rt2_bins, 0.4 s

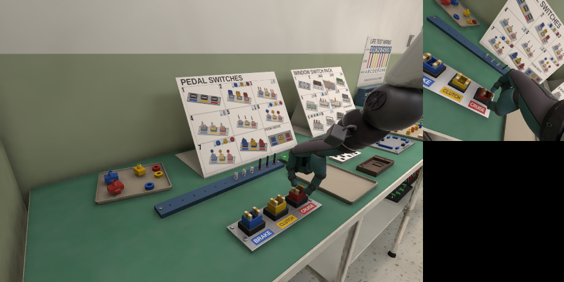R 330 -293 49, 3 -1 -100, 92 -40 4, 11, tips 15 29 124, 16 65 126, 7 44 65, -10 42 58, -22 41 52. Base. Camera 265 191 330, 50 -78 -36, -84 -54 0

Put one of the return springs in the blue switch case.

0 148 128 149 128 127 129 223 128 128 128 128 128 128 127 128 131 128 127 131 129 127 131 128 128 128
